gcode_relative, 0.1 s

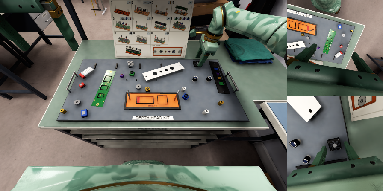R 652 -302 46, 1 1 -100, 100 -6 0, 54. L 414 228 294, 0 0 -100, 0 100 0, 110. Base. Head 0 58. Camera 171 0 454, 53 0 -85, 0 -100 0

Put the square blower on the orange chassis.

T1 G91 G1 X0.4 Y-0.7 Z-5.0
